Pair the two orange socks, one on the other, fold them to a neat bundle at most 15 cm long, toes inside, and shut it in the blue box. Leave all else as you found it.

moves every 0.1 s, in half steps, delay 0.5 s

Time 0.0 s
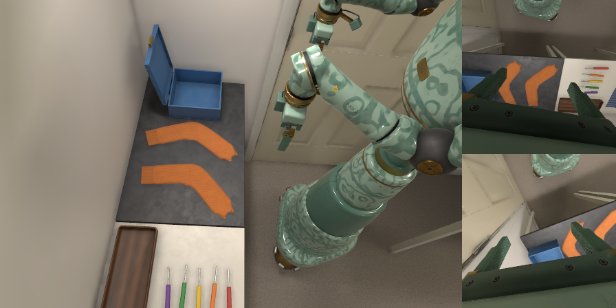C560 R583659436500600500481500402110e653614450 L552657359500600501480501402110e612613320

hold
B501500501
B504500504
L500500500 B507499507
B511499511
R498500501 B515499515
B518499518
B521498521
B524498524
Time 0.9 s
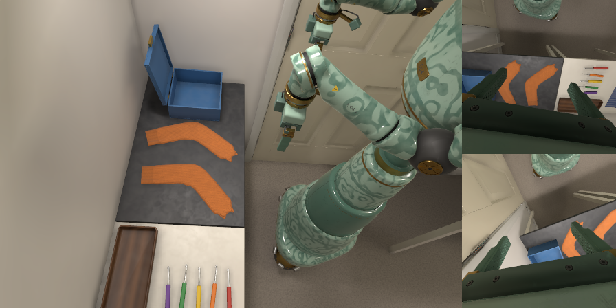C560 R581659436500600500482500402110e650614451 L551657358500600501482501402110e611613319

B526498526
B528498528
B530498530
B531498531
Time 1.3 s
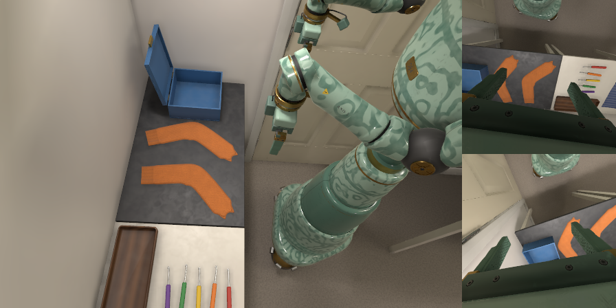C560 R570659434500600500487500401110e639614452 L544657355500600501487501401110e606613319

B531498531
B532498532
B531497531
B530497530
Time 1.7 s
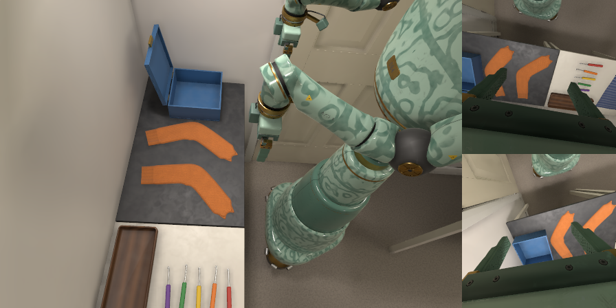C560 R553659430500600500495500400110e620614454 L534657349500600501495501400110e598613318

B529498529
B528498528
B526498526
B524498524
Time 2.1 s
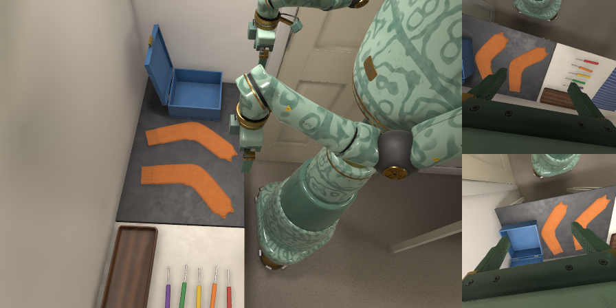C560 R534659423500600500505500400110e598614453 L522657341500600501504501400110e590613317

B521499521
B518499517
B514499514
B510499511
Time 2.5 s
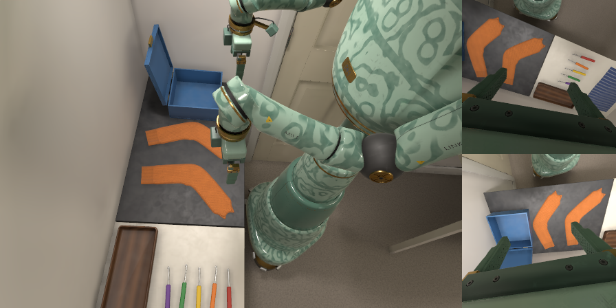C560 R518659416500600500513500401110e579614451 L513657333500600501513501401110e582613314

B507499507
hold
hold
hold
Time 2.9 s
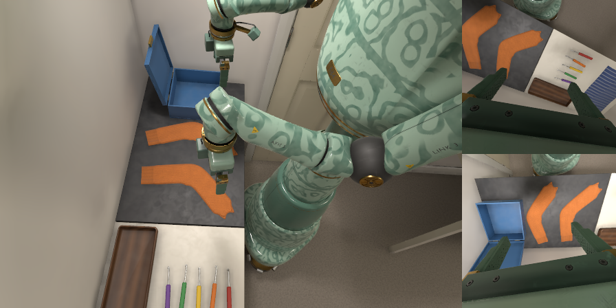C560 R507660410500600501519500402110e567614449 L507657327500600501518501402110e577613312

hold
hold
hold
R485494500500498504494 L504494520501508504494
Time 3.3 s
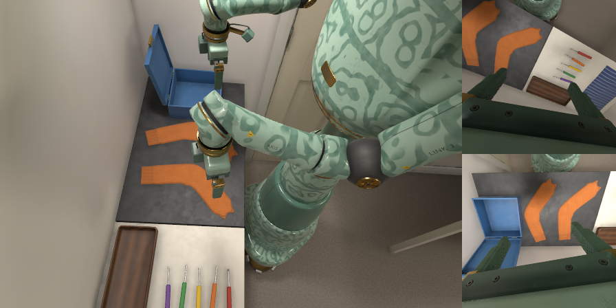C560 R505659409500600500520500402110e564614449 L506657326500600501519501402110e576613312

R468486500497498508485 L506488543500516506485
R454480499496498512500 L511484565502524510500
R441478498497496514490 L512480577503530512490e509504507
R436476498496494517500 L512480584503532512500e506502504
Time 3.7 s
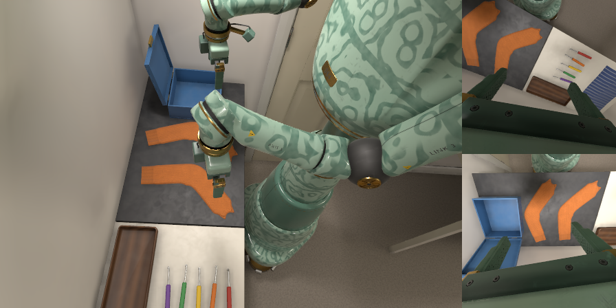C560 R505659409500600500520500402110e564614449 L506657326500600501519501402110e576613312

R434474496496496517490 L512480584503532512490e500500500
R436474498496496517500 L513478585505532513500e497498503
R438474497496496517490 L514478583505532513490e492496501
R436474498496496517500 L515478585505532513500e490494506
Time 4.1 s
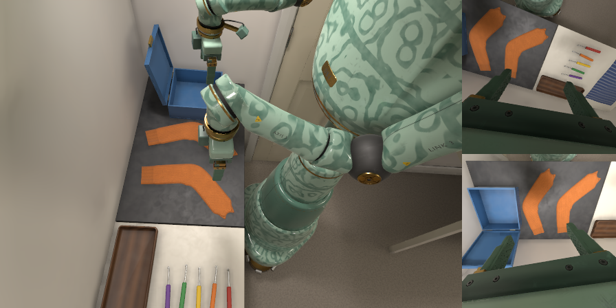C560 R496656409492600498522500402085e559613448 L508654339493600502503503400085e579614315

R436474498494496517490 L513478585503532512490e483492505
R436474498494496517500 L511478586503532514500e474490504
R436472498496496517491 L513478585505532513491e465486499
R436472498496496517500 L514478583504532511500e469484508
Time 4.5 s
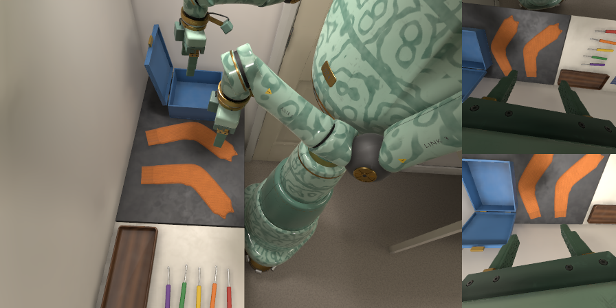C560 R482651408481598495525500403065e552610448 L510649357485599507479504402065e578614315

R438474497496496517494 L513478581504532511494e469482515
R449478497497496514500 L513482570504526509500e473484513
R462482498497496510500 L510486552503520507500e473484509
R480490499498498505500 L504492526e483490500
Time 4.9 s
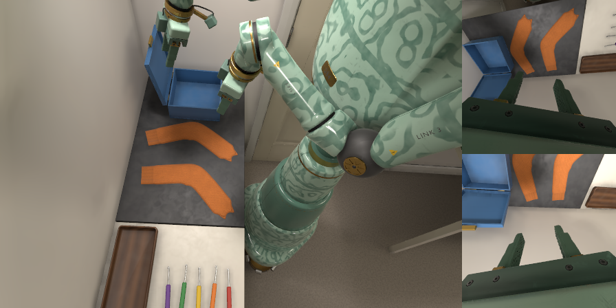C560 R468645407470595491528500404046e546607447 L513645375477596514456502410046e573612316

L502496510501504502500
hold
R502500499501500502500
hold
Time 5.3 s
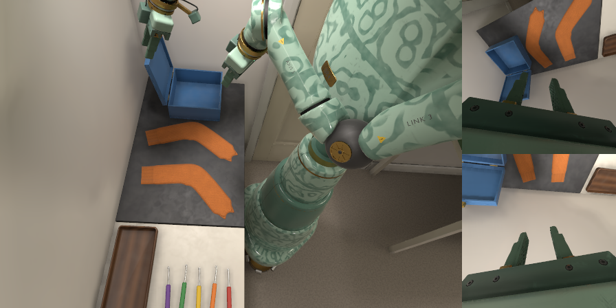C560 R457641407461591487531500405040e541604446 L515641390474594520439500421040e567608319

hold
hold
R502502499 L499502498
R502508499e500508500 L501508497e499510498
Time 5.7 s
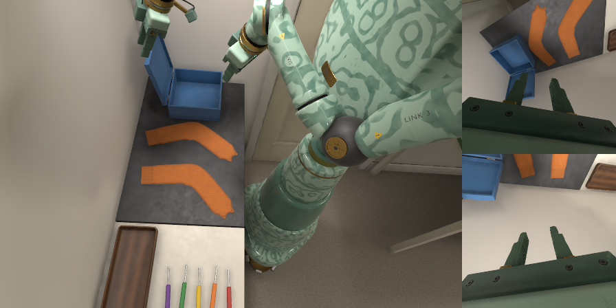C560 R456641407460591487532500405040e540604446 L516640391473594521438500422040e566607319

R500516500e498516501 L502516499e500518500
R500522500e498524501 L500522500e500526500
R500528500e498530501 L500528500e500530500
R502534499e501536502 L500534500e500536500
R502540499e501540502 L500540500e500540500
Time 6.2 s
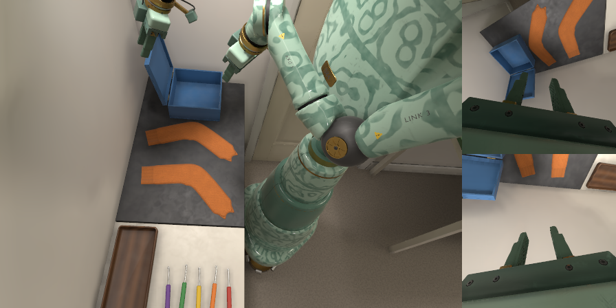C560 R456641407460591487532500405040e541605447 L515641391473594521438500422040e566608319

R502546499e500542500 L500546500e502542499
R500552500e502542499 L502552499e501544497
R500548500e500542500 L503548501e501542497
R500540500e500540500 L500540500e499542498
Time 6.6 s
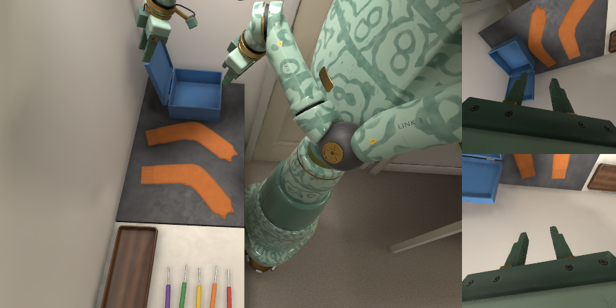C560 R456647407460591487532500405040e540611447 L515647391473594521438500422040e566615319

R500540500e500542500 L500540500e500542500
R500540500e500542500 L502540499e500542500
R502542499e501542502 L502542499e500544500
R502540499e499542503 L500542500e499542498
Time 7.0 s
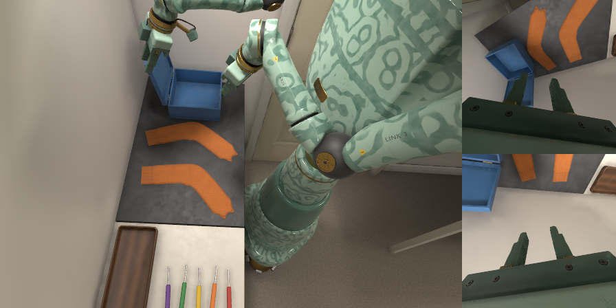C560 R456657407460591487532500405040e541620447 L515657391473594521438500422040e566624319

R500540500e498542501 L500540500e500542500
R500540500e500542500 L502542499e500544500
R500538500e500542500 L502540499e500542500
R502542499e500542500 L500542500e499542498
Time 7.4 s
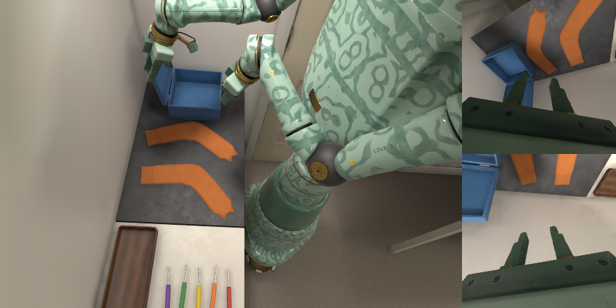C560 R456666407460591487532500405040e541629447 L515666391473594521438500422040e566633319

R502542499e500542500 L500540500e500542500
R502542499e499542503 L500540500e500544500
R500542500e499542503 L502542499e500544500
R500542500e498542501 L500542500e499544498
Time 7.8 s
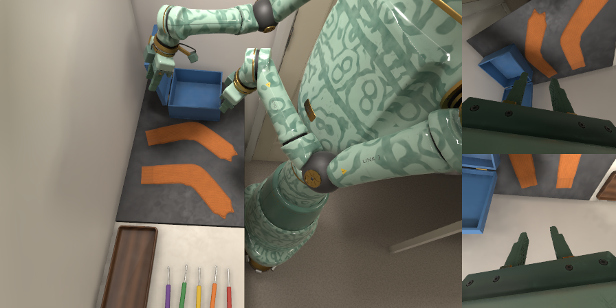C560 R456675406460591487532500405040e541638447 L515675391473594521438500422040e566642319

R500540500e500544500 L500540500e500544500
R500538500e498544501 L500538500e500544500
R502542499e498544501 L503542501e499544498
R502542499e498544501 L503544501e499544498
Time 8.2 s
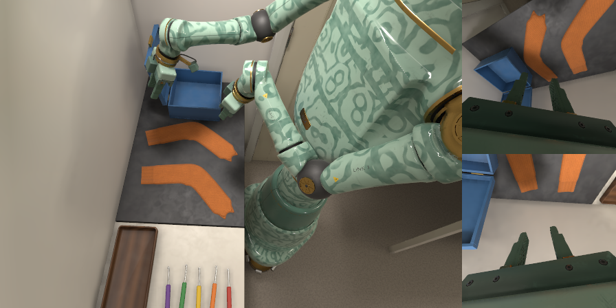C560 R456684406460591487532500405040e540647447 L515684391473594521438500422040e566651319

R502540499e498544501 L500540500e500544500
R500542500e498542501 L500542500e500544500
R500542500e498542501 L500542500e499544498
R501544502e498544501 L502544499e499544498
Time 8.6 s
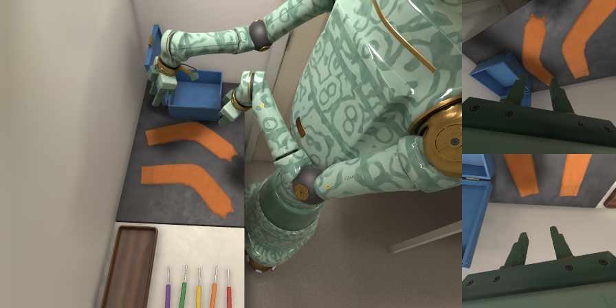C560 R456693407460591487532500405040e540657448 L515693391473594521438500422040e566660319

R501540502e499542503 L500540500e499544498
R502540499e497542503 L500540500e500542500
R502538499e496542501 L500538500e498544501
R500538500e496542501 L502538499e497544499
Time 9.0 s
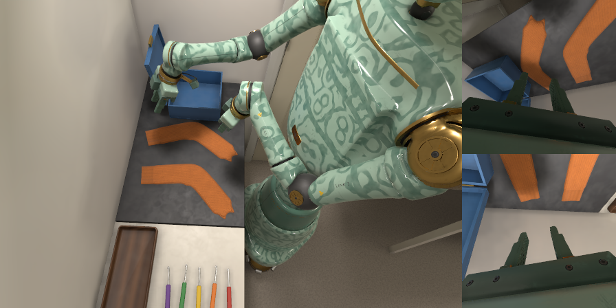C560 R456703406460591487532500405040e540666448 L515702391473594521438500422040e565670319

R500542500e496542501 L502542499e497544499
R500542500e498544501 L500542500e500544500
R500542500e498544501 L500540500e498544501
R500540500e496542501 L500540500e497544499
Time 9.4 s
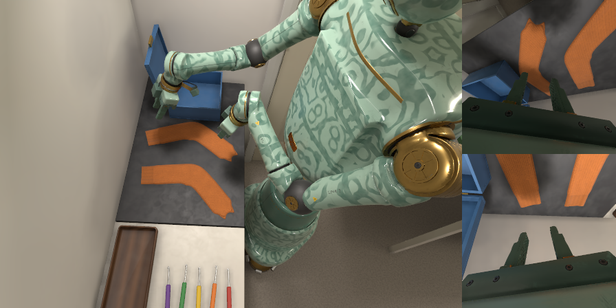C560 R456712406460591487532500405040e540675448 L515712391473594521438500422040e565679319

R502538499e497542503 L502540499e497544499
R502538499e497542503 L502538499e498544501
R500540500e497544503 L500540500e498546501
R500540500e494544502 L500540500e498546501
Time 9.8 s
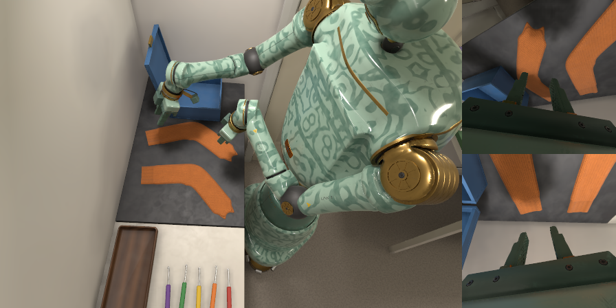C560 R456721407460591487532500405040e539685449 L515720391473594521438500422040e565689319

R500538500e495544504 L500538500e498546501
R500530500e495542504 L501530502e497544503
R502524499e493536505 L503524501e497540503
R502516499e495524504 L500518500e498526501
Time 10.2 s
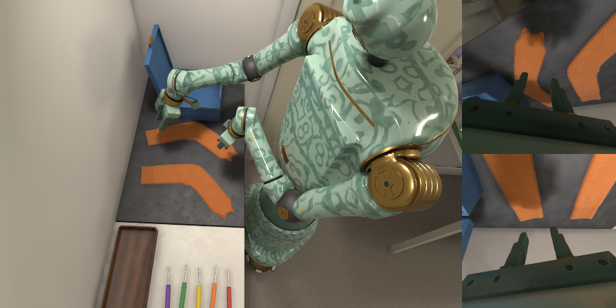C560 R456729407460591487532500405040e539694450 L516729391473594521438500422040e564698319

R500512500e499512503 L500512500e500514500
R500504500
hold
hold
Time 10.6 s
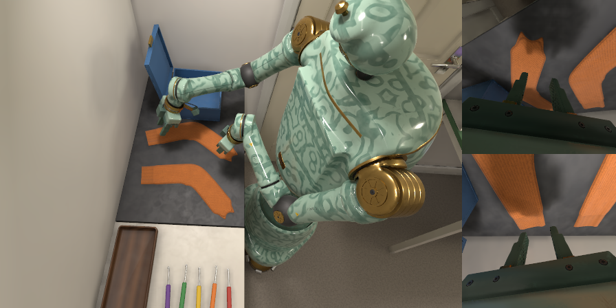C560 R456737407460591487532500405040e538703451 L515737391473594521438500422040e564708319

hold
R494518496500502500500 L494518502
R489536494 L488536507
R485544491499502498500 L484546509500502500500
